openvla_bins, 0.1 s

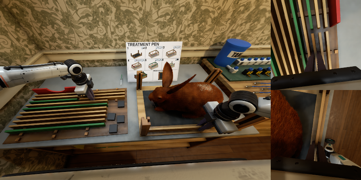R 359 208 499, 1 65 76, 5 76 -65, 9. L -290 60 618, -1 64 77, -8 -77 64, 9. Base. Head -3 50. Camera 1344, 0 -64 -76

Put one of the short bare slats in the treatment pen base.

128 128 128 128 127 128 52 128 128 128 128 128 128 1 128 128 128 128 128
